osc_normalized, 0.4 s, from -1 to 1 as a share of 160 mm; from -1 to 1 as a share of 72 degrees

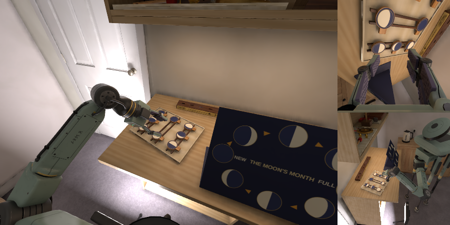R 624 -86 125, 8 -65 -76, 75 -46 47, 58. Base. Camera 239 -23 512, 75 -21 -63, -26 -96 0

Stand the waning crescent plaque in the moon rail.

[0.101, -0.525, -0.282, 0.035, 0.305, 0.115, 0.04, 0.000, 0.000, 0.000]
